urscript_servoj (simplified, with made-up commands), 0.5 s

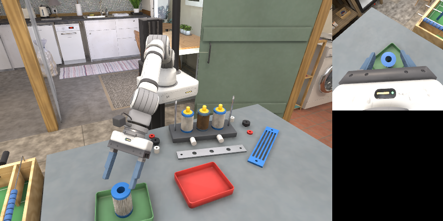R joints 32 61 45 -25 33 35, 784 -509 137, 44 -55 -71, -77 -63 1, 72. Torso joints 494. Camera 1187 -577 583, -76 40 -51, 46 89 0
servoj([0.5538, 1.0705, 0.7842, -0.4387, 0.5779, 0.6096])
rq_move(89)
set_torso([0.494])

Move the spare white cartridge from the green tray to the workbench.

servoj([0.5535, 1.0957, 0.8142, -0.4776, 0.5282, 0.6557])
